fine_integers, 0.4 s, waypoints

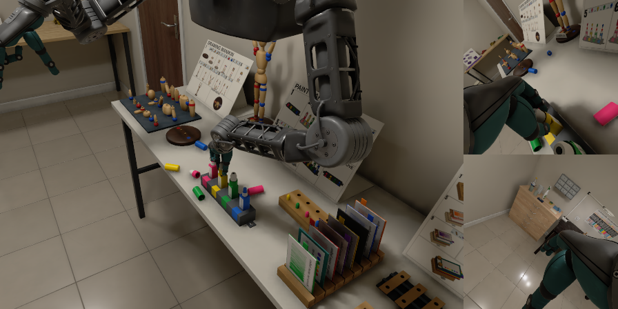R 511 -141 1302, 0 0 -100, 100 0 0, 96, tips 15 -12 123, 23 106 124, 6 106 125, -10 40 66. L 59 -13 912, 1 0 -100, 44 90 1, 18, tips 15 -30 124, 24 -62 125, 6 -63 125, -10 -41 57. Base. Camera 683 706 1585, -57 -62 -54, -74 67 1
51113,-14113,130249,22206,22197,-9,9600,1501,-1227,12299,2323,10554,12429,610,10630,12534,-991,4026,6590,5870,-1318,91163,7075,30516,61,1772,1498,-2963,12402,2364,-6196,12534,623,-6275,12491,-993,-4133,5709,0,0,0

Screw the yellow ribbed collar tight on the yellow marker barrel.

51102,-14151,130274,22217,22205,-7,9600,1492,-1200,12307,2262,10562,12425,543,10631,12533,-986,4006,6599,5945,-1405,91112,18860,25123,91,367,1601,-4567,11919,2249,-5319,12257,605,-5580,12207,-991,-4141,5687,-1,3,-4
